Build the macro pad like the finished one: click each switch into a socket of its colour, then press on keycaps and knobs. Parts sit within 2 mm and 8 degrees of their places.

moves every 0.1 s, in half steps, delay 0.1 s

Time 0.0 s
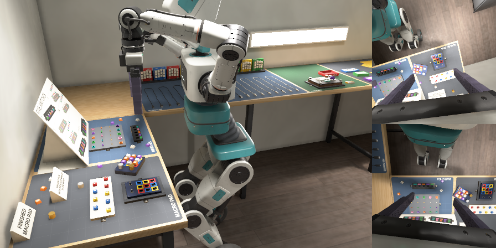C525 R443609568500600500513500401128e448554642 L460592485500600500513500401128e533542479

hold
B500500502
B498500508
B497500515
B495500523
B494500531
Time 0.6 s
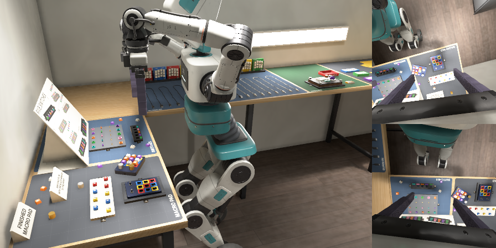C525 R444609566500600500516500401128e448554641 L464592483500600500516500401128e536542479

L502500498 B493500538
R500500498 B491499545
R500500498 B490499551
B489500557
B488500562
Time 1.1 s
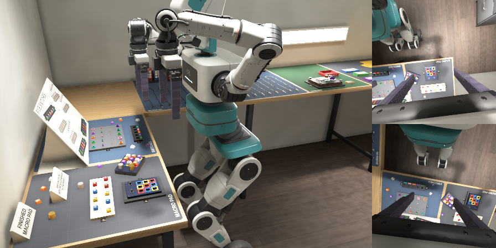C525 R457609551500600500535500406128e446554624 L492592473500600500535500406128e565543484

B487499567
R502500500 L502500500 B486499571
B485499575
B484499578
B484499580
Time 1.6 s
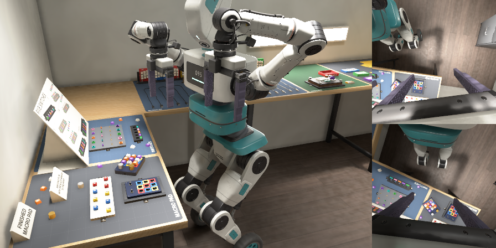C525 R477609535500600500557500418128e448554606 L530593468500600500557500418128e594543495

B484499581
B484498581
B484498581
B485499581
B485499579
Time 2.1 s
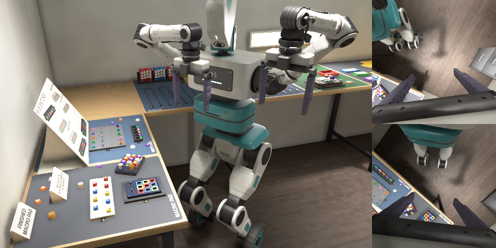C525 R506609524500600500579500439128e457554582 L578592477500600500579500439128e630543521

B485499577
L500498502 B485499574
B486499570
B487499566
B488499561
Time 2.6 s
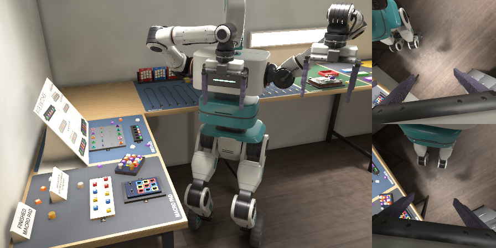C525 R538609522500600500594500466128e475554560 L620592499500600500594500467128e658543562

B489500555
B491500549
B492500543
L498500498 B493499536
B494500529
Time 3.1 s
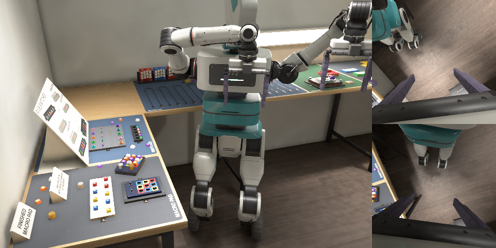C525 R556609525500600500599500484128e487554552 L641592518500600500599500484128e667543586

R498500500 L498500500 B496500522
B497500514
R498500500 L498500498
B504500501
B513500500
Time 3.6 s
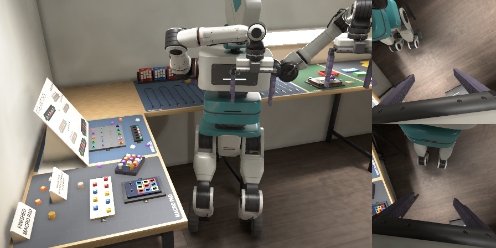C525 R560609527500600500599500489128e490554550 L645592523500600500599500489128e668543592

B523500500
B534500500
B543500500
B550500500
B556500500
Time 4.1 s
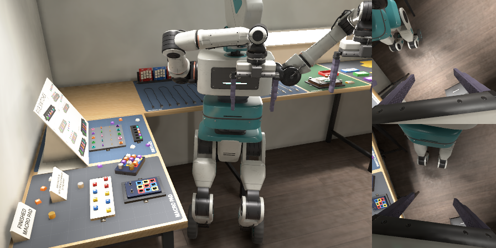C525 R558609509500600500599500489128e488554536 L644592506500600500599500489128e667542578

B561500499
B565500499
B567500500
B566500500
B564500500
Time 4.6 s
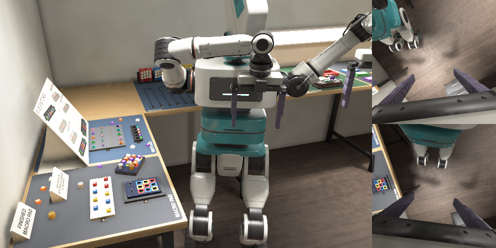C525 R554609474500600500599500488128e484554502 L639592471500600500599500489128e663542544

B561500500
B556500500
B549500500
B541500500
B532500499
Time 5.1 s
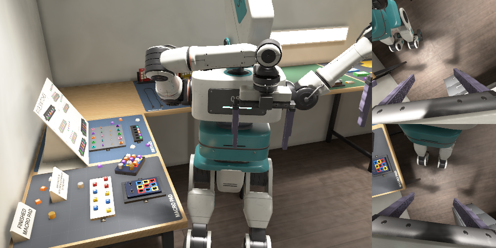C525 R550609443500600500599500488128e480554469 L636592440500600500599500489128e659542511

L500500502 B522500499
B512500500
B504500498
B500500491
B499500479
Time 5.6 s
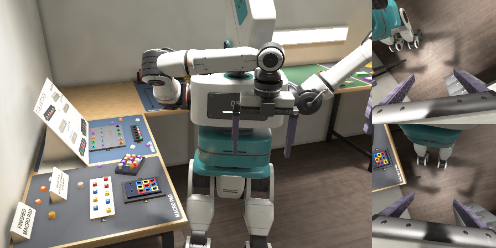C525 R549609435500600500599500488128e479554459 L634592431500600500599500488128e658542500

B500500467
L498500498 B500500456
R498500500 B500500447
L498500500 B500500439
R498500500 B501500433
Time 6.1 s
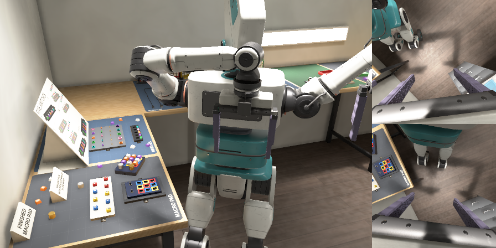C525 R534609436500600500596500472128e470554469 L618592418500600500596500472128e653542485

R498500500 L498500500 B501500428
B500500424
B500500423
B500500424
B500500427
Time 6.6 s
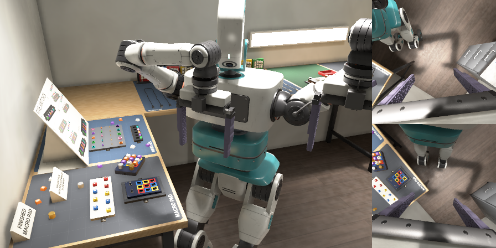C525 R506609444500600500583500444128e454554498 L580592401500600500583500444128e632542452

L500500500 B500500432
B500500438
B500500445
B500500454
B500500464
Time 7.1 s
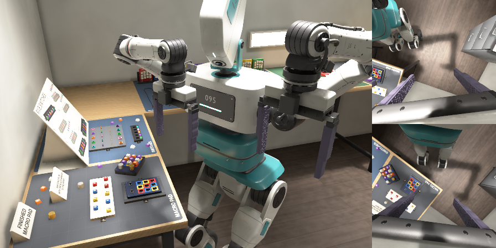C525 R489609455500600500569499428128e450554516 L552592397500600500569500428128e616542437

L502500500 B500500475
B500500487
R502500498 L504500499
hold
hold
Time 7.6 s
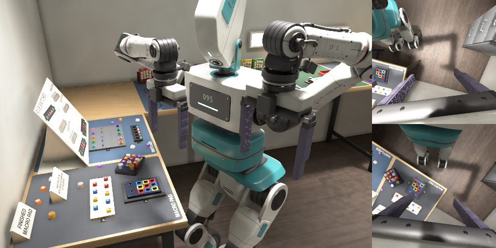C525 R485609458500600500564500423128e450554524 L544592397500600500564500423128e609542431

hold
hold
R492508498500502500460
R480520496500504500460
R453542490500510500460
R426564482500518500500
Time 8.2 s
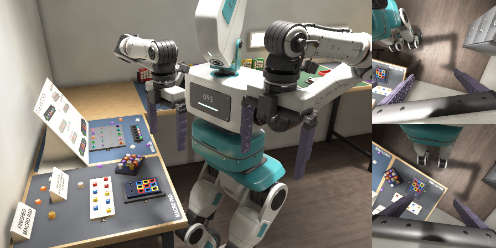C525 R483611458500600500563500422128e448555524 L544592397500600500564500423128e609542431

R410582479500522500460
R402590479500522500460
R400592479500522500460
R398592478500524502460e478546499
R401590477500524502460
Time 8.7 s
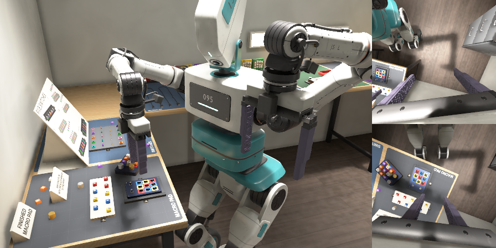C525 R459633452501600501547500412050e439568524 L544592397500600500564500423128e609542431

R403588477498522502500
R416584480498520502500
R434574486500516502500
R463550490500508502500
R485526495
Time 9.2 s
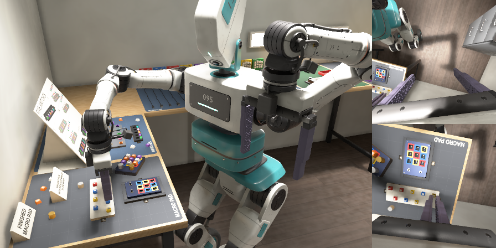C525 R435657447501600501528500404010e436582521 L544592397500600500564500423128e609543431

R497508497498502502500
hold
hold
hold
hold
R500510500
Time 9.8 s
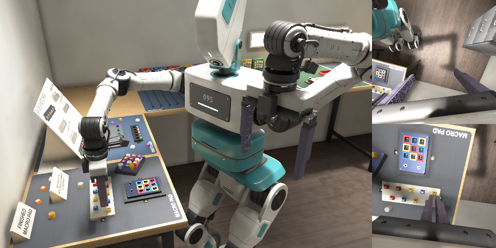C525 R433660446500600500527500404010e436584521 L544592397500600500564500423128e609543431

R502522500
R502526500
R500522498
R500512498
R500506500
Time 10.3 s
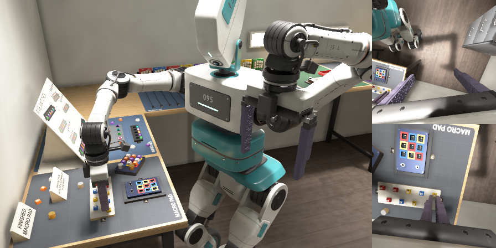C525 R433665446500600500527500404010e436587520 L544592397500600500564500423128e609543431

R500504500500500500491
hold
hold
hold
hold
hold
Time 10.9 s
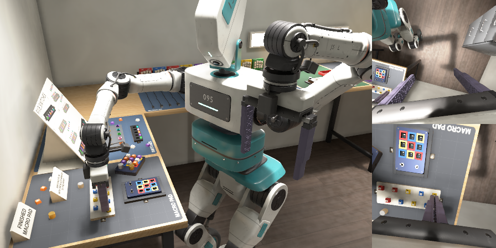C525 R433666446500600500527500404003e436587520 L544592397500600500564500423128e609543431

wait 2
R502492500
R505480503
R517458514
R537446528498500498500
R563460548497500495500e479458549
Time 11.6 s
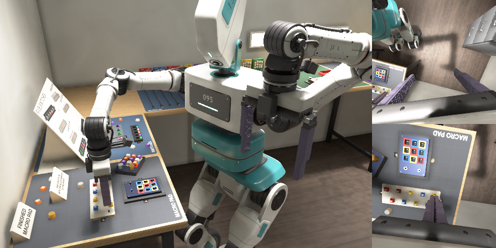C525 R437658449500600499527499404003e434582524 L544592397500600500564500423128e609543431

R584480565497500493500
R597494574498500491500
R599502574498500491500
R588516566500500492500
R572528554499500494500e491500521
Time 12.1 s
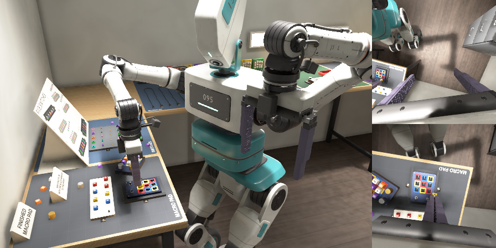C525 R459656466505600496527494404003e429576537 L544592397500600500564500423128e608543431

R546530534e496502509
R521524515501500496500e498506502
R507516506e498508498
R502510500
hold
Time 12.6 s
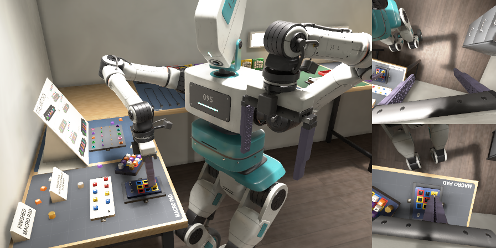C525 R468662473508600496527494404003e428577540 L544592397500600500564500423128e609542431

hold
hold
R500502500
hold
R500500500
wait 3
R498504500
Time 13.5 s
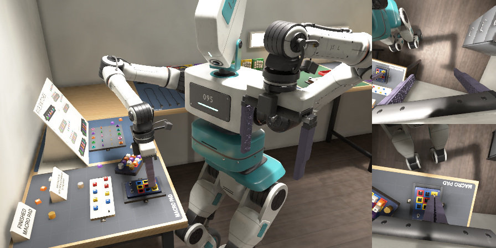C525 R468663473508600496527494404003e428577540 L544592397500600500564500423128e609542431

R498508500
R500510498
R500508498
R496506501
R491504506500500502500
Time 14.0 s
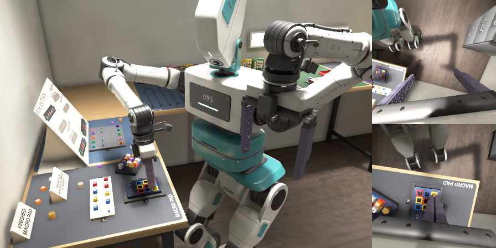C525 R468664472508600496527494404003e428578539 L544592397500600500564500423128e609542431

R491506506501500504500
R495506503503500507500
R498508500506500509500
R500512498508500512500
R502518498504500509500
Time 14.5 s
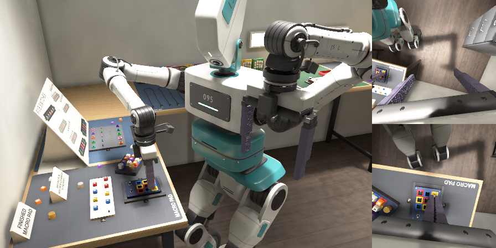C525 R467665473502600499527499404003e429577535 L544592397500600500564500423128e609542431

R502524498501500504500
R502526498
R502524498
R502514498
R502504498
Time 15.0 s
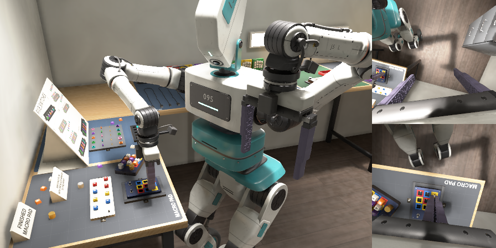C525 R467665473500600500527500404003e430576534 L544592397500600500564500423128e609542431

R502502498500500500500
R502500498
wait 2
R502500498500500500510
R502500500500500500507
hold
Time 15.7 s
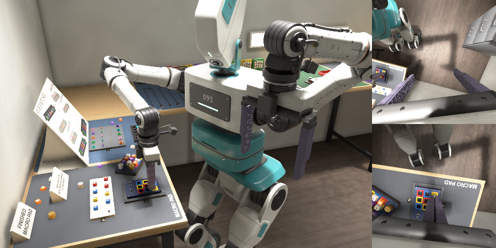C525 R468665473499600500527500404003e430576534 L544592397500600500564500423128e609542431

R500500500
hold
hold
hold
hold
hold
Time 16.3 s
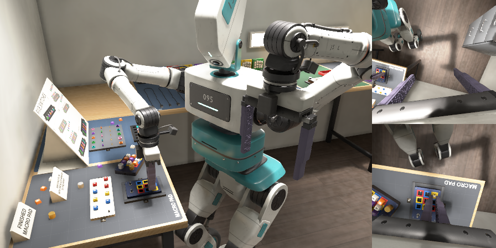C525 R468665473500600500527500404010e430576534 L544592397500600500564500423128e609542431

hold
R500490500
R497480497
R481474492
R460474485
R433482471
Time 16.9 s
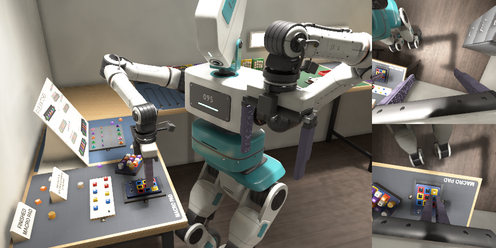C525 R465661471500600500527500404010e430575535 L544592397500600500564500423128e609542431

R408494462
R395500457e497516493
R393502457e501518484
R404502461e504518480
R423504469
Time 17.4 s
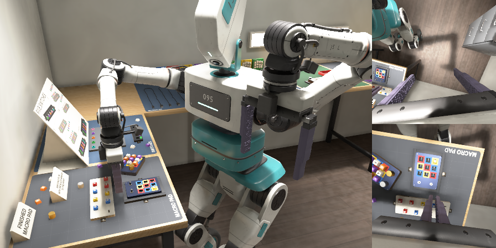C525 R439659460500600500527500404010e429579534 L544592397500600500564500423128e609542431

R453508480
R480514490500502502500
R493510496
R498504500
hold
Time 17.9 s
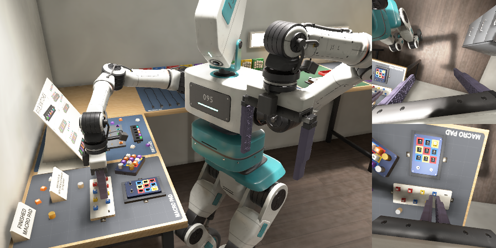C525 R430661457500600500526500404010e430582531 L544592397500600500564500423128e609543431

hold
hold
R500508500
R500516500500498500500
R500520500
R500518498
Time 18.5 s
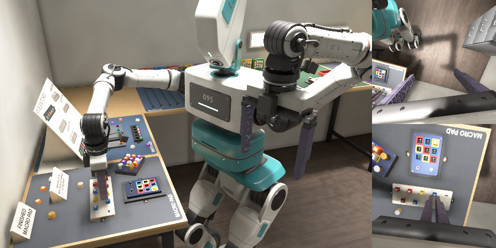C525 R430664457500600500527500404010e430584531 L544592397500600500564500423128e609543431

R500512500
hold
R500502500
R500502500500500500490
hold
hold
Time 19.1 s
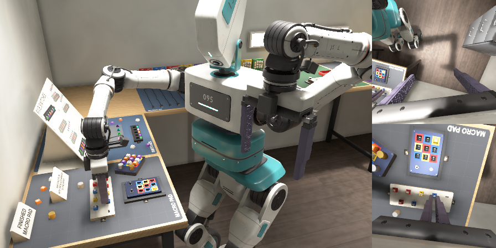C525 R430666457500600500527500404010e430585530 L544592397500600500564500423128e609542431

hold
hold
hold
R500492500
R503480503
R518460510498500498500
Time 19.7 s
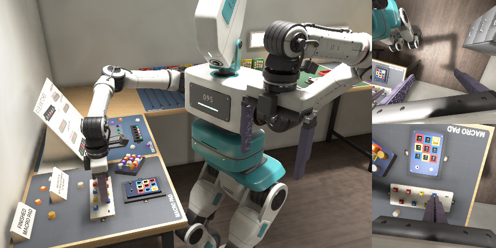C525 R430664457500600500527500404003e430584531 L544592397500600500564500423128e609543431

R538448522
R567460539499500496500
R589480552497500493500e488472547
R600494560497500493500e490476547
R601502563498500491500e492486539
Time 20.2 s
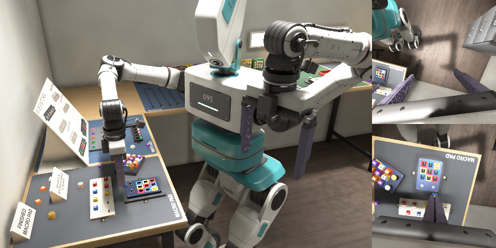C525 R449655468503600497527496404003e427575542 L544592397500600500564500424128e609542431

R593518555498500491500e492498527
R574528545
R547530528499500496500
R522522513
R507514504
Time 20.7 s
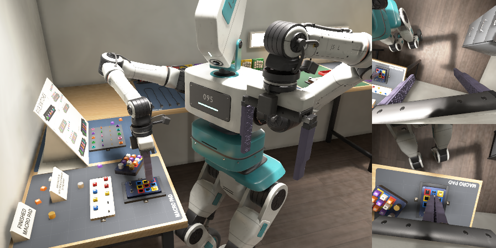C525 R466661478507600495527493404003e426576546 L544592397500600500564500423128e609542431

R502510500
hold
R500502500
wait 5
R500504498
R500508498
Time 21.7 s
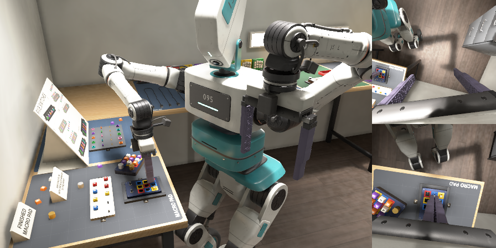C525 R466662479507600495527493404003e426577546 L544592397500600500564500423128e609542431

R500510498
R500508498
R495506503
R491504506
R491506506503500503500
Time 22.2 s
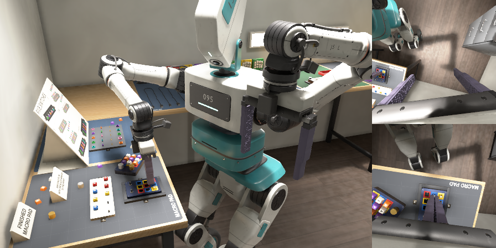C525 R466664478508600495527493404003e425578546 L544592397500600500564500423128e609542431

R496506501505500505500
R498508500506502509500
R500510500508500512500
R502518498506500509500
R502524498
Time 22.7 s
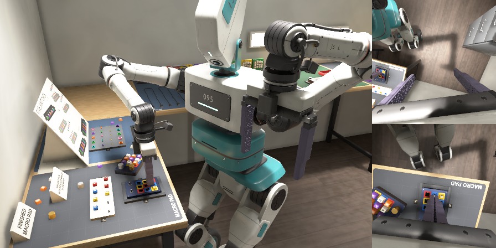C525 R466665478501600500527499404003e428576540 L544592397500600500564500423128e609542431

R502526500
R502524500
R502514500
R502504500
R502500498
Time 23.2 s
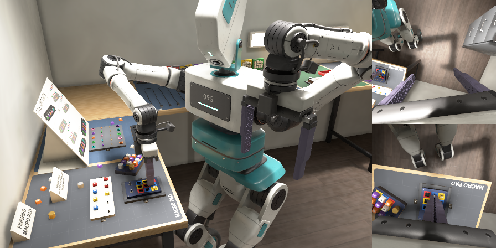C525 R466665478500600500527500404003e428577540 L544592397500600500564500423128e609543431

hold
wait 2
R500500500500500500510
R500500500500500500507
hold
hold
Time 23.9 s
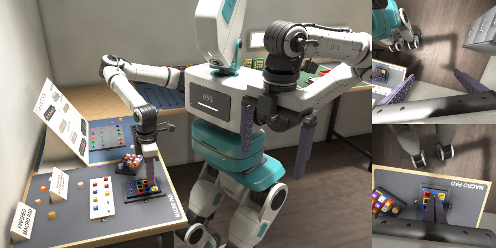C525 R466665478500600500527500404003e428576539 L544592397500600500564500423128e609542431

hold
hold
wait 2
R500490500
R496478501
R474470505e497482524
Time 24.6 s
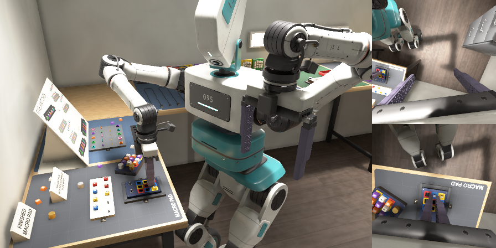C525 R466664478500600500527500404010e428576540 L544592397500600500564500423128e609542431

R448470511
R418482519
R392494526
R379502529
R379502529
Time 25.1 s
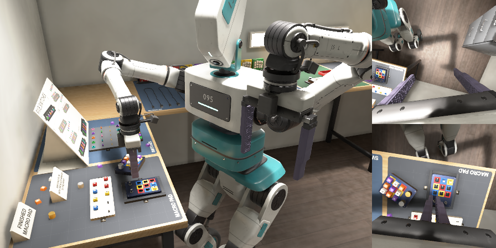C525 R449659482501600500527500404010e425575552 L544592397500600500564500423128e609542431

R390502526e493510541
R409504522
R444510513
R474516507
R489512502
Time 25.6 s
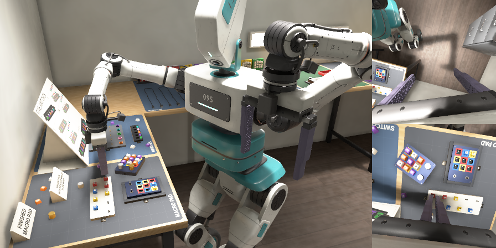C525 R423660488501600500527500404010e422579562 L544592397500600500564500423128e609542431

hold
hold
hold
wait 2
R500508498
R500516498
